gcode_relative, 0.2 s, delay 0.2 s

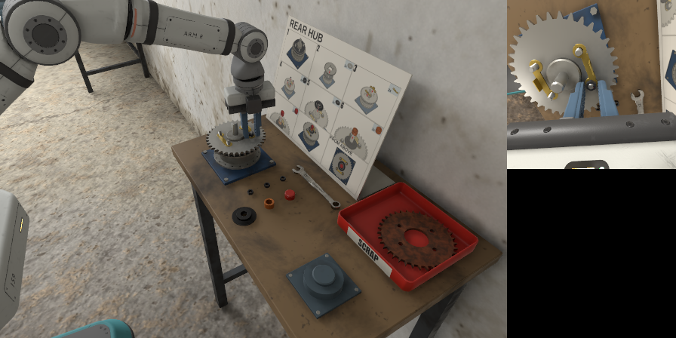R 739 107 96, -1 0 -100, 100 -10 -1, 18. Base. Camera 498 -594 605, 25 72 -65, 93 -36 -4

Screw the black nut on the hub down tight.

G91 G1 X1.1 Y0.3 Z0.1 A0.1 B0.0 C11.3 S9.2
